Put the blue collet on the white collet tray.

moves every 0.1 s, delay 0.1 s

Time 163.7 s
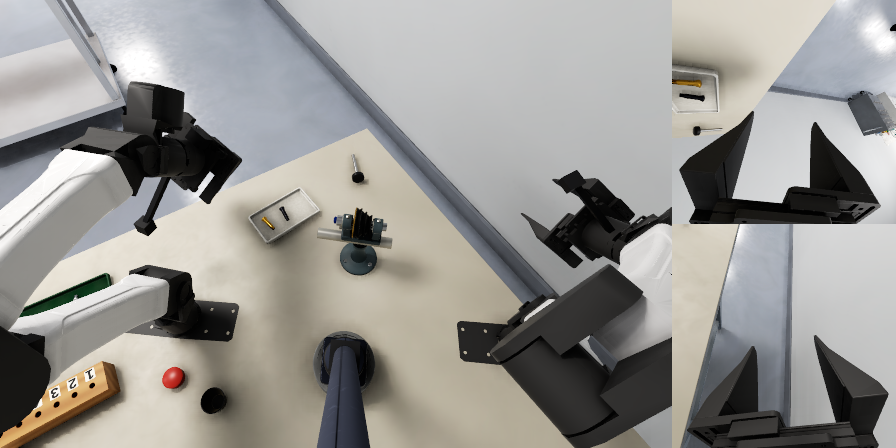C559 R589628344483563576558444559075 L435629358509574566427459555075

hold
L507500498499504499500
L519499495497511497500
L536498491494522494500
L555496486491533490491
L571492479488542486500
L583489469487549482492
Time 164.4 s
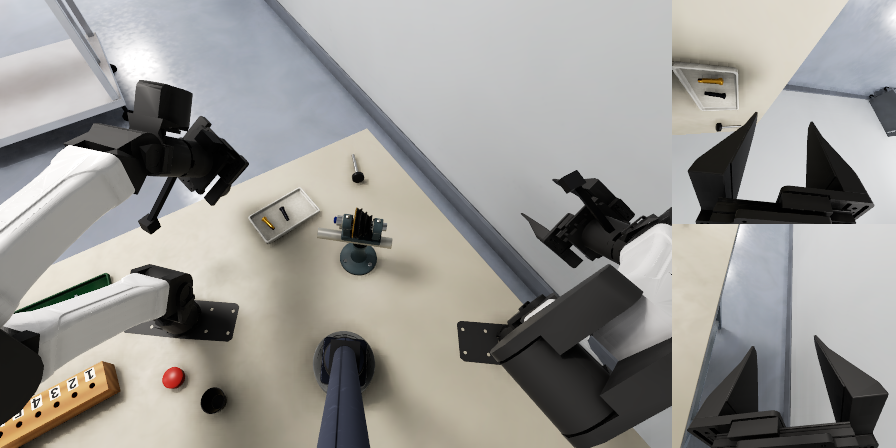C559 R589628344483563576558444559075 L443629356523577560436466569066

L589485457486553480500
L590481446485555478491
L586478442485552478500
L578476444487547478491
L566478449489539479500
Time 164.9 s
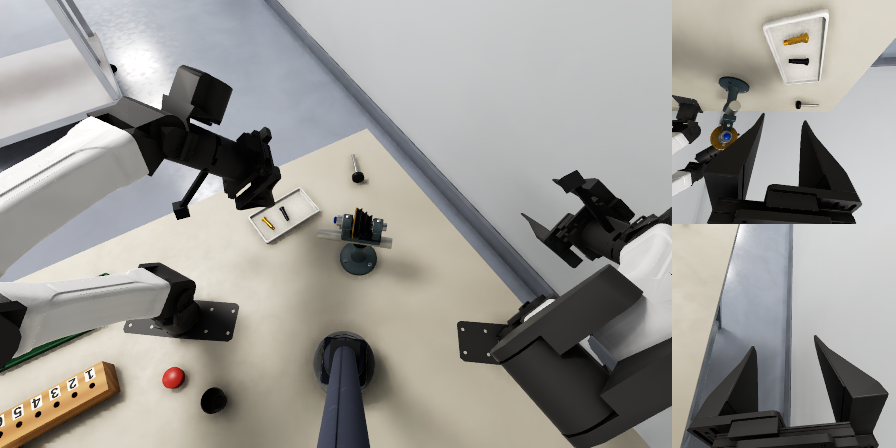C559 R589628344483563576558444559075 L474624343565573522482487598040

L555482456490531482500
L542489464491522486500
L531497474492515490500
L521500483494509493500
L513501490496505496500
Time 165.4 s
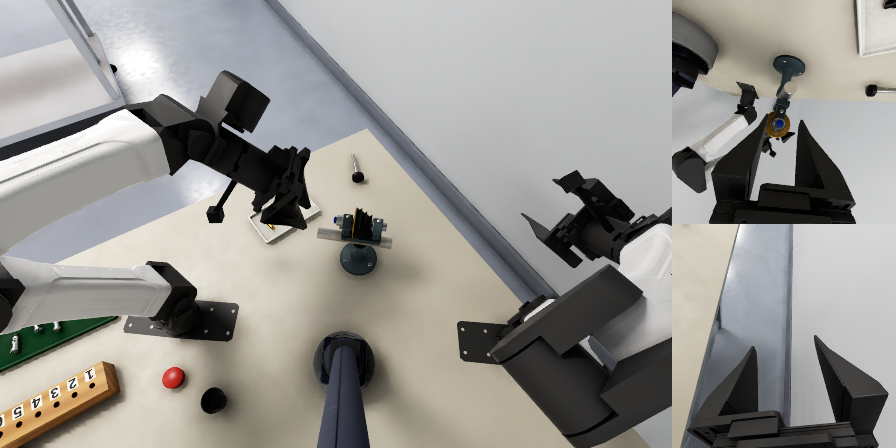C559 R589628344483563576558444559075 L490622329578562490513499599040

hold
hold
L504503497498502499479
L507503500502503499500
L512503504505504500500
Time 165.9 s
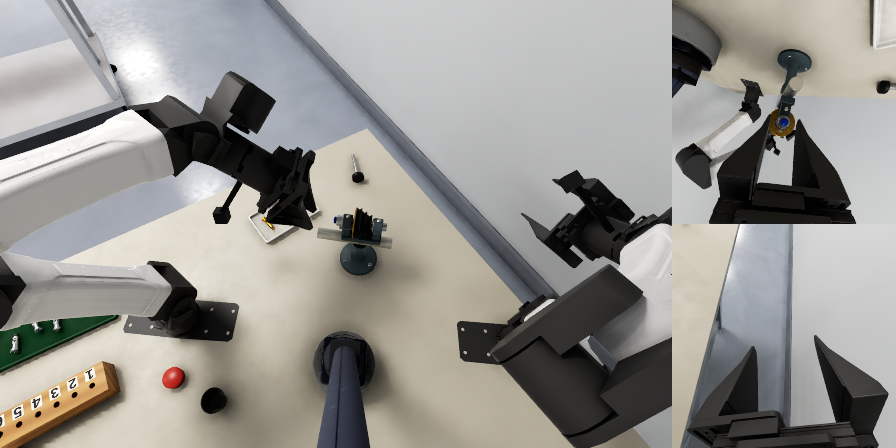C559 R589628344483563576558444559075 L492621328579561488516500599022

L518500505507504499500
L522496508508503498500
L522494509508501498500
L521493509
L518492509
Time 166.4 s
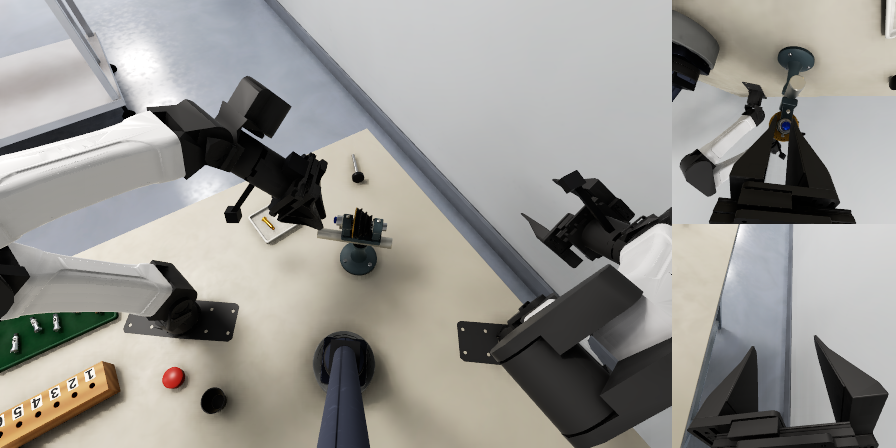C559 R589628344483563576558444559075 L496622327578561486521496598019

L514493509
hold
L508494508
hold
hold
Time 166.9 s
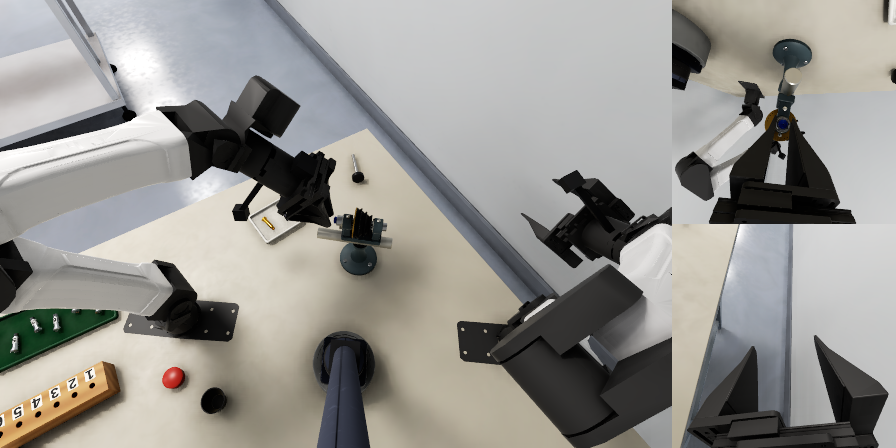C559 R589628344483563576558444559075 L499622328578561488520494598019

hold
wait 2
L506495504502500499497
L507496504
L508496504
L508496504502500500500
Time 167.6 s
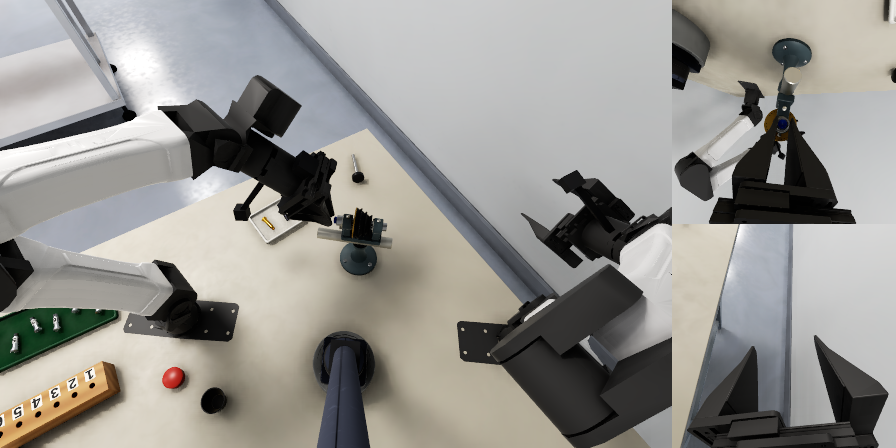C559 R589628344483563576558444559075 L500622328578561487521494598016

hold
L506494505502500499500
hold
hold
L504495504501499499493
hold
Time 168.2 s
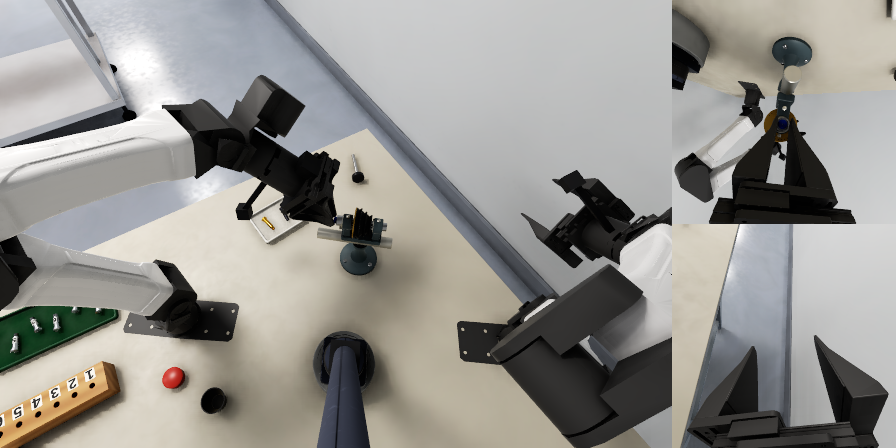C559 R589628344483563576558444559075 L500622328578561487521494597016

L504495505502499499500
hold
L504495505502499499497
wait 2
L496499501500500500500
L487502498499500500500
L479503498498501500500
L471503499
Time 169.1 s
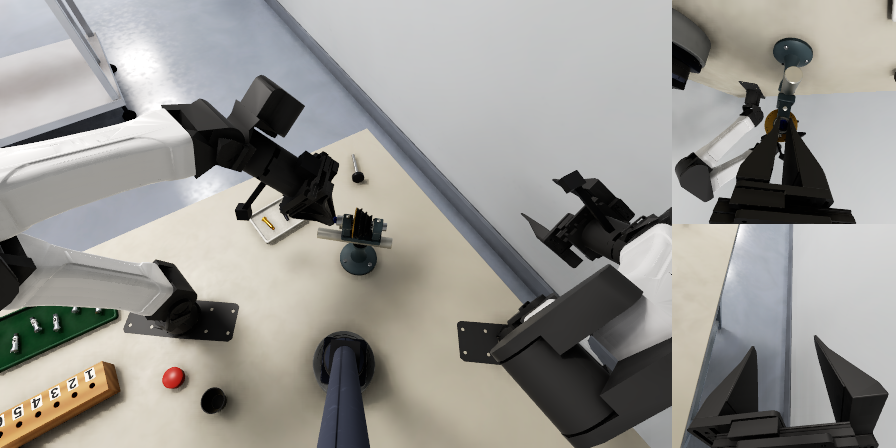C559 R589628344483563576558444559075 L499622328578561487521494598010

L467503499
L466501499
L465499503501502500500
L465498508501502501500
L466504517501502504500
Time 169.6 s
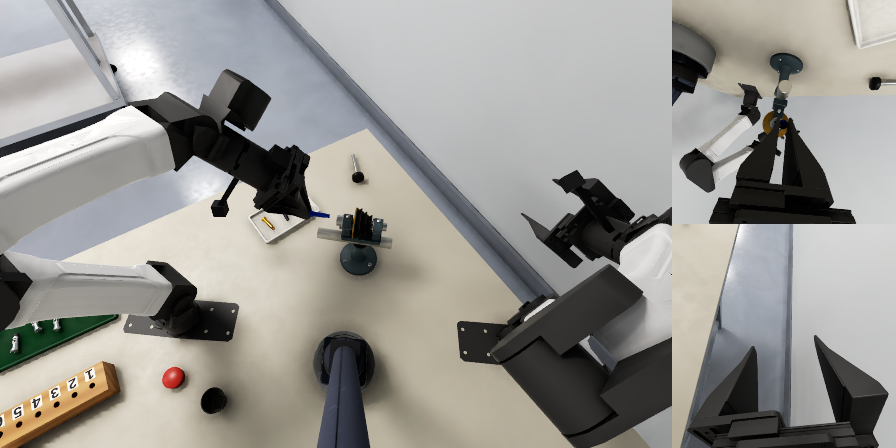C559 R589628344483563576558444559075 L488622332578562490518494598011

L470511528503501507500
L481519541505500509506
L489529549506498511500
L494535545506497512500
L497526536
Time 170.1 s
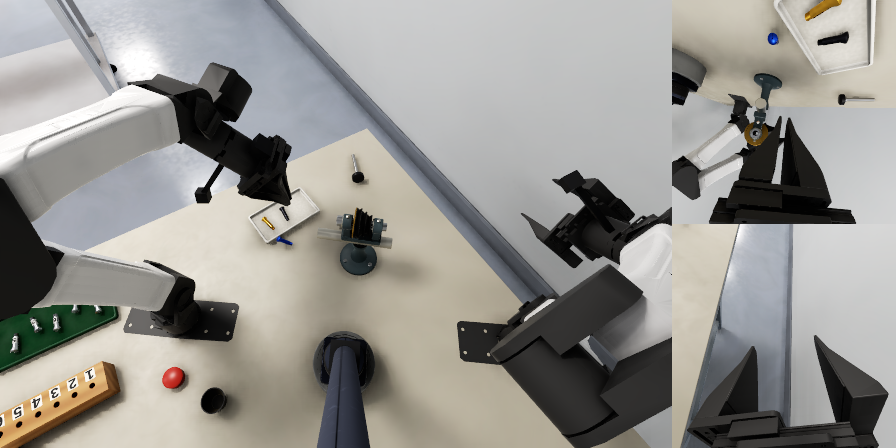C559 R589628344483563576558444559075 L479629342572569491515497599008

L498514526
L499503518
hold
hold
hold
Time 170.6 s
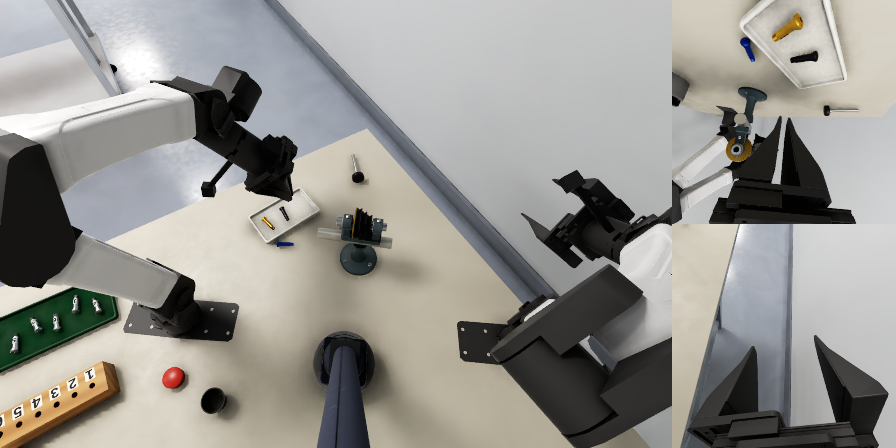C559 R589628344483563576558444559075 L479634348568573495514494599008

L499504493500498501513
L498508484500497501500
L496514473500494501500
L494519464501492502500
L494522465501490501500
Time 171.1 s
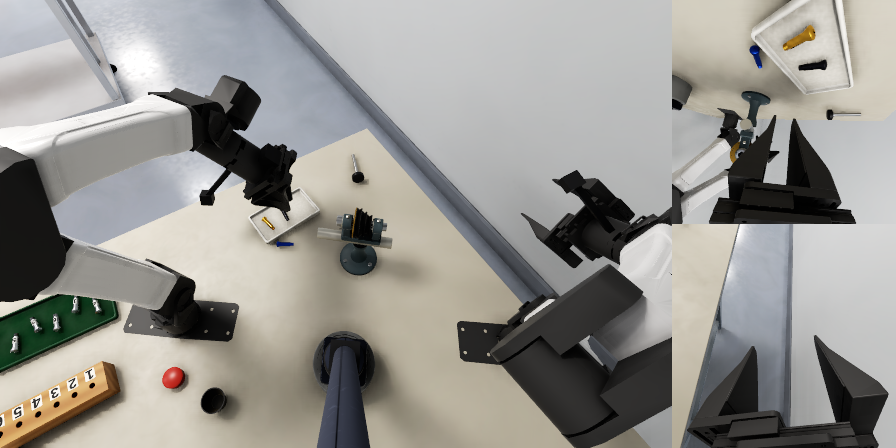C559 R589628344483563576558444559075 L478637343568573495513494599021

L495525471502489501500
L495527482501489500500
L496527490502490500500
L498523498502492500500
L500517502502494500500
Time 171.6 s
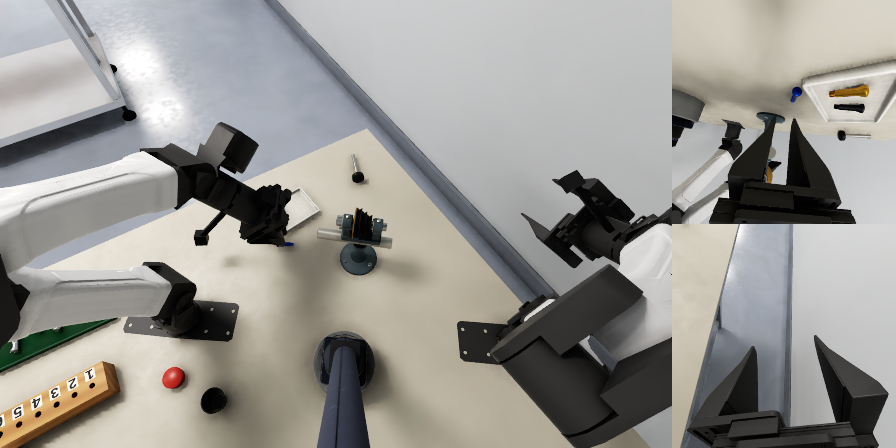C559 R589628344483563576558444559075 L476647331567574500505496600021

L502510505502496499500
L502504506
hold
hold
hold
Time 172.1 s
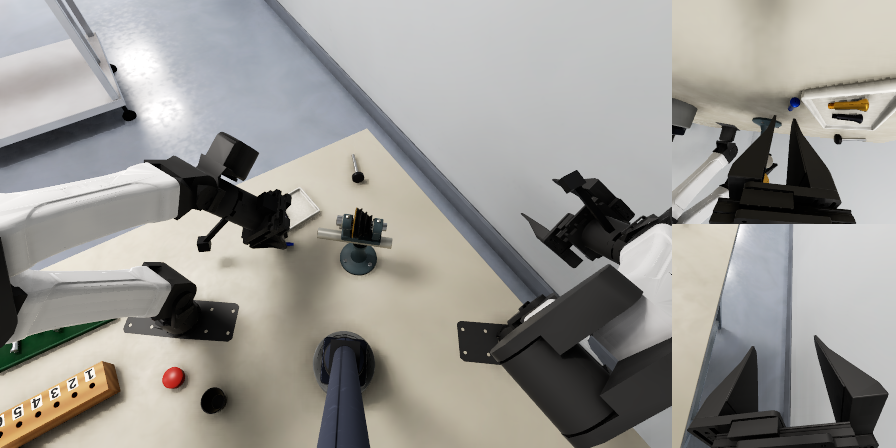C559 R589628344483563576558444559075 L476649332568574503501494600021

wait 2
L499506500
L498508500499500500500
L498510499
L498512499498501500500
L499511500
L500510502
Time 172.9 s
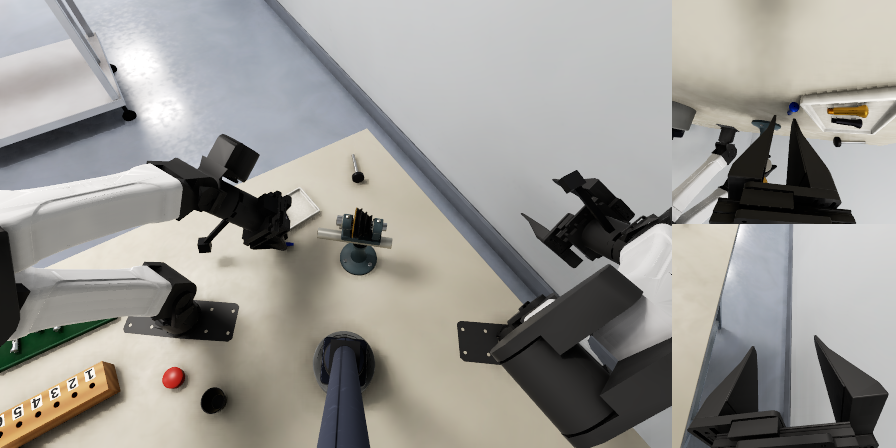C559 R589628344483563576558444559075 L475651332567574503501495600021

L501509502
L502509501
L501509500
L501509500
L501509500
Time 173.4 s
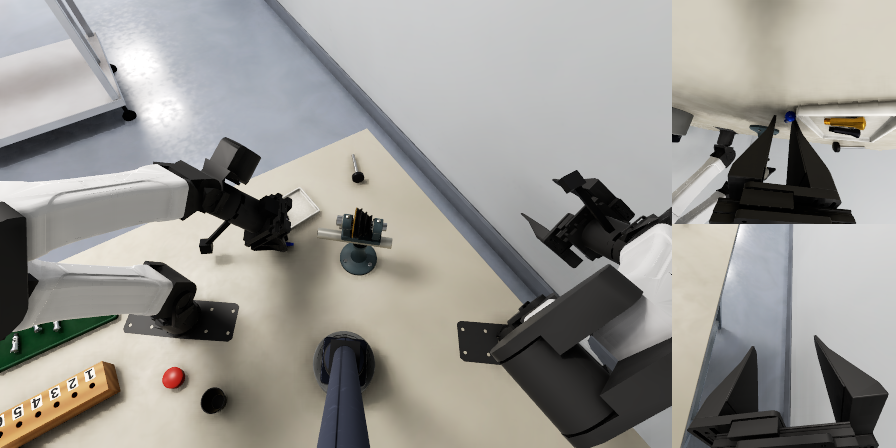C559 R589628344483563576558444559075 L475654332567574502501496600021

L501509500
L500500500500500500500
L501500500500501500500
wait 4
L500500500501501500486
L501500500501501499500
hold
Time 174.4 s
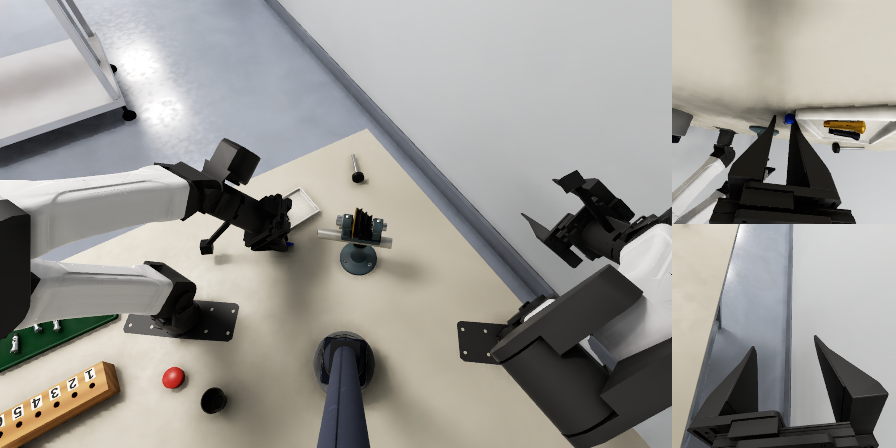C559 R589628344483563576558444559075 L475654333567574502501496600016

hold
hold
L501500499500501499497
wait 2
L502490501501499500500
L504481505501496500500
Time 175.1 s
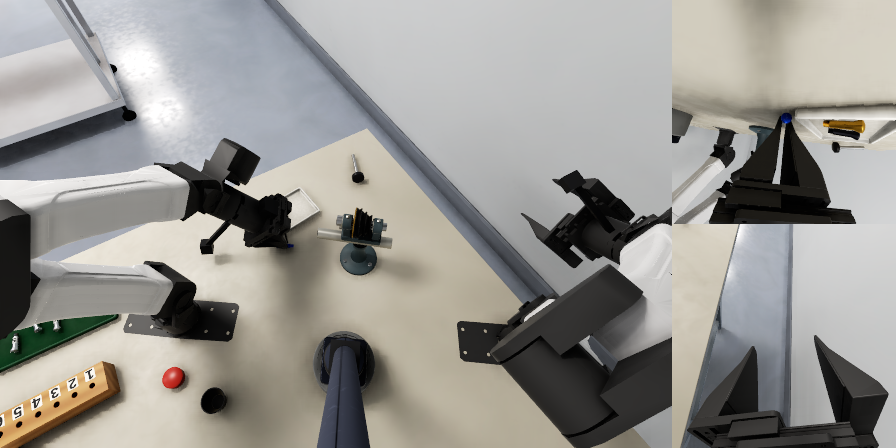C559 R589628344483563576558444559075 L475654333567574502501496600006

L507472513503491499500
L511466522504486497500
L511471527504482497500
L509480527501478499500
L509486529500475499500
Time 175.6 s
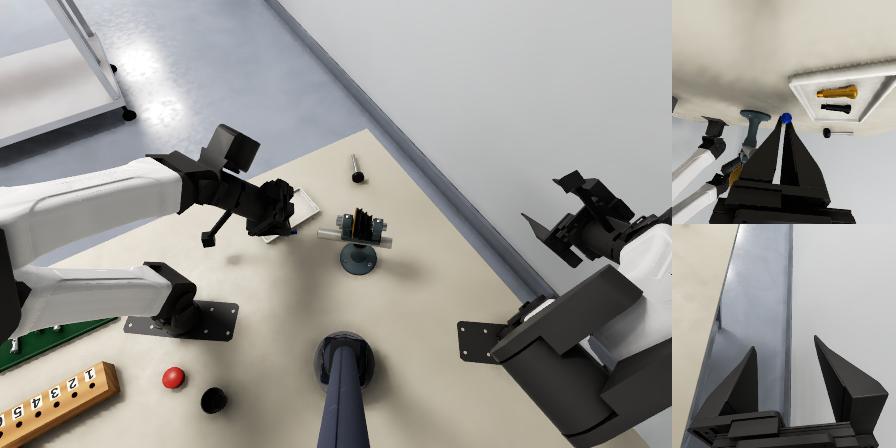C559 R589628344483563576558444559075 L478646337568572511492493599006

L510487533501473499500
L512489539502472498500
L512491544503472498500
L512496547503474498500
L510502547503478498500
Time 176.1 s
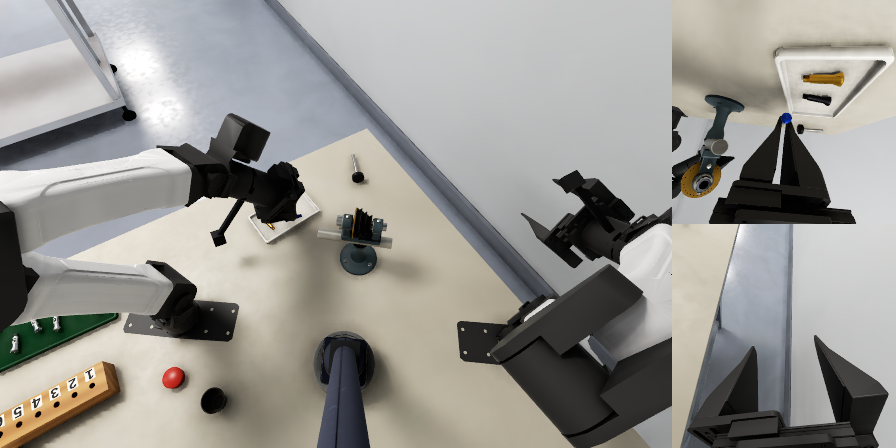C559 R589628344483563576558444559075 L480645346562574527465495594006

L508510535503486498500
L504515522502492499500
L502512512
L501508507502498499500
hold
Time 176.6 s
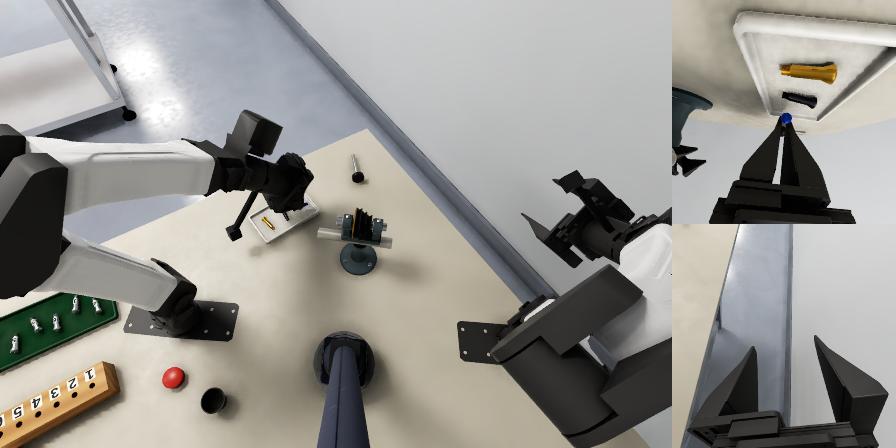C559 R589628344483563576558444559075 L482649354558573535454494589006

hold
hold
L497507503
L497509503
L497511503499498500500
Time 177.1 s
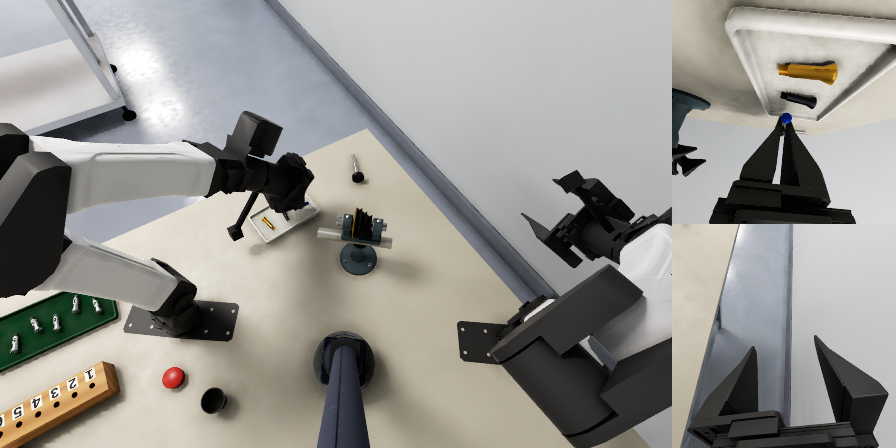C559 R589628344483563576558444559075 L482649355559573536454493588006

L497512503
L498512503
L499512503
L499511502
L499511501
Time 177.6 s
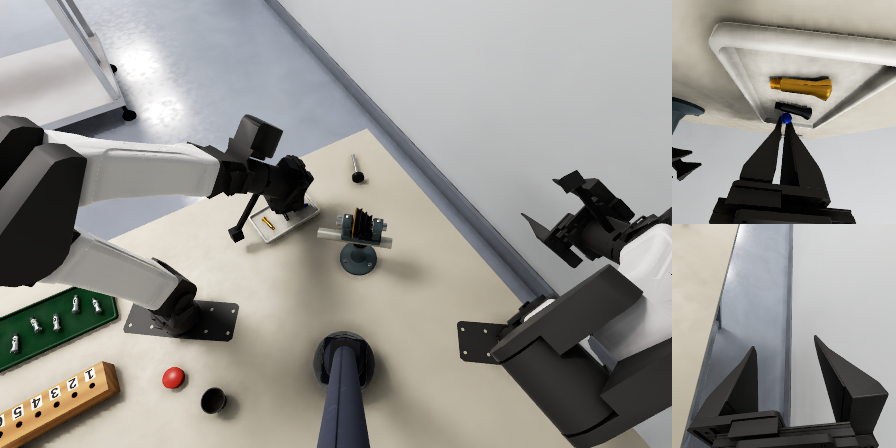C559 R589628344483563576558444559075 L482653356558573536453494588006

L500500500500500500500
L498500499
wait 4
L498501498499499501513
L497501498
hold
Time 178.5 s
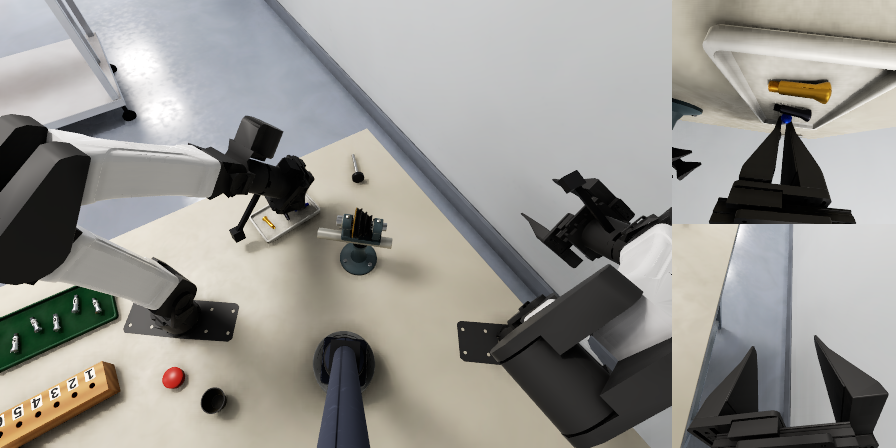C559 R589628344483563576558444559075 L482653356558572537453493588017

hold
L497500499
L497496499
L496491500499499501508
L493479498
L491466497499499500540
L488453496501499499540
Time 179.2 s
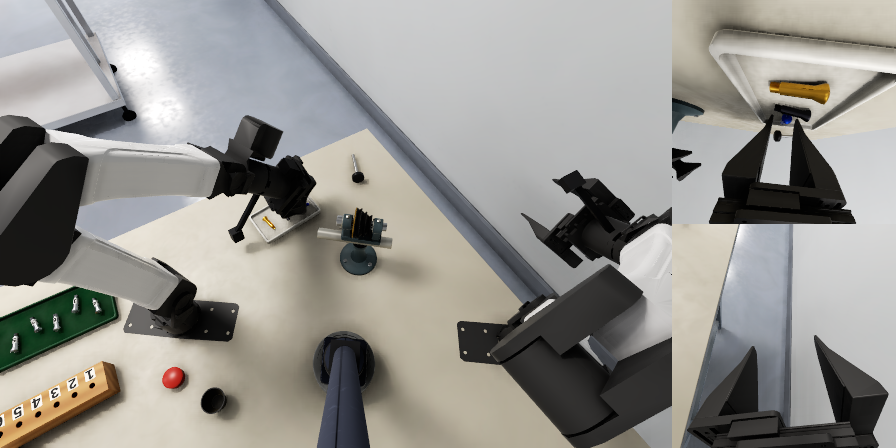C559 R589628344483563576558444559075 L482652356558573536453494588027

L484447493501500499526
L482453488
L481465483
L485480483495502503500
L489492484
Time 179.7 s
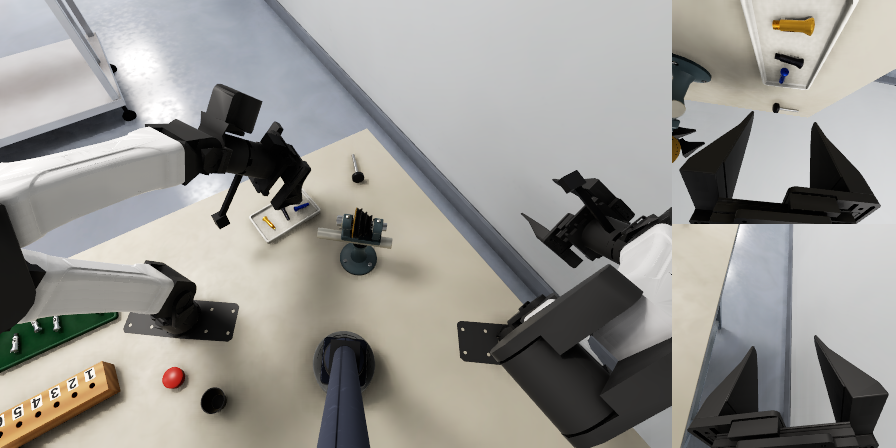C559 R589628344483563576558444559075 L477634356559570541450491586075

hold
L496498493
hold
hold
hold
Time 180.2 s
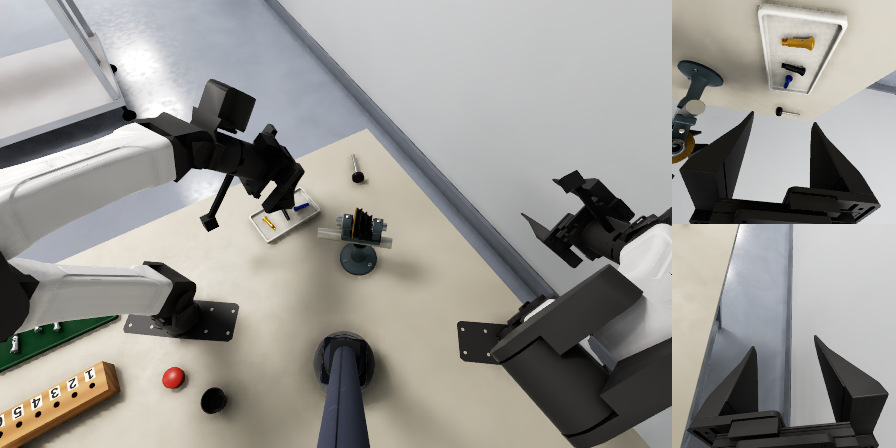C559 R589628344483563576558444559075 L475634352557574537451494587075

hold
hold
hold
hold
hold
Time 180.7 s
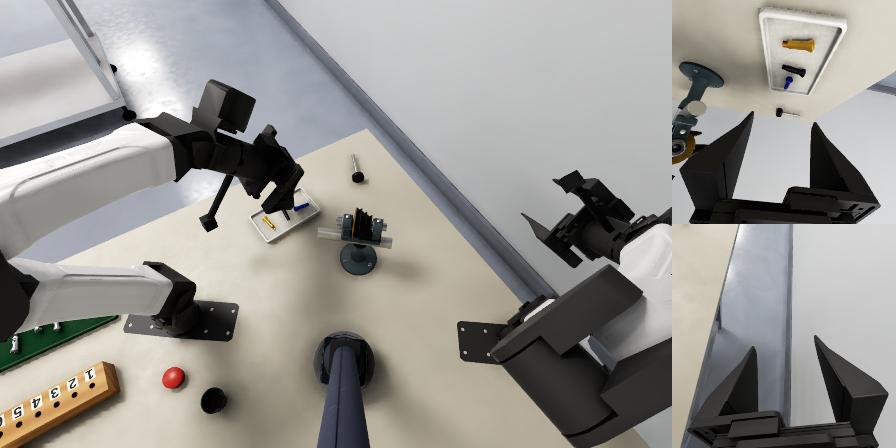C559 R589628344483563576558444559075 L474634352556574536451494587075

hold
hold
hold
hold
hold
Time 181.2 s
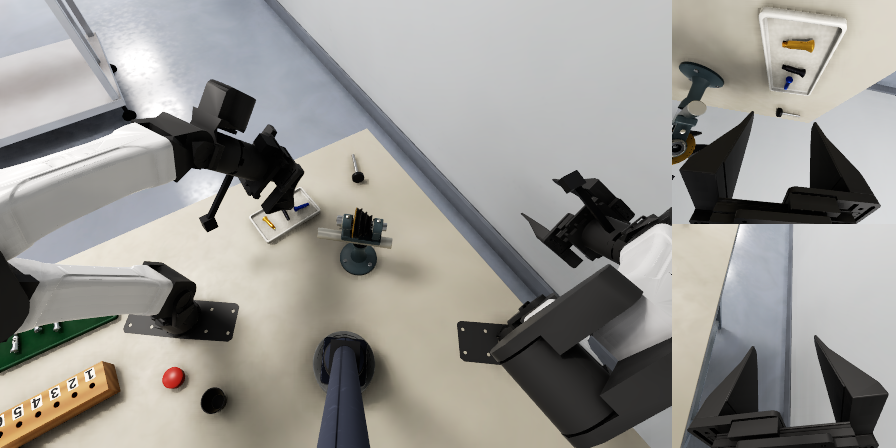C559 R589628344483563576558444559075 L474634352556574536451494587075

done
